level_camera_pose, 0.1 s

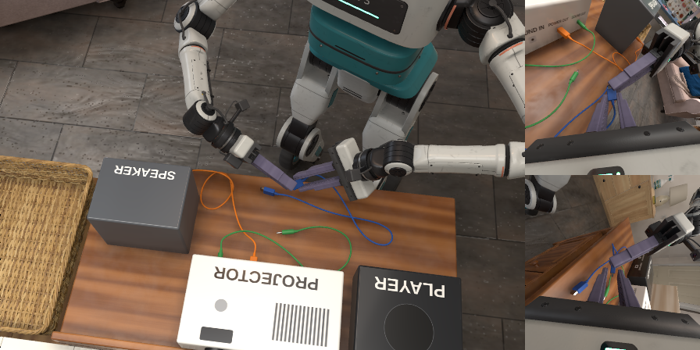R 51 1185 561, 77 50 -39, 28 -82 -50, 23. L 85 1189 567, -73 67 12, -41 -57 71, 20. Base. Camera 1258, -1 90 44, 100 1 0
R513796390577550461528418450023 L521797392427567512459443571020 B500500500

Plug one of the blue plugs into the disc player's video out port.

R511795391 L521797392427567512459443571000
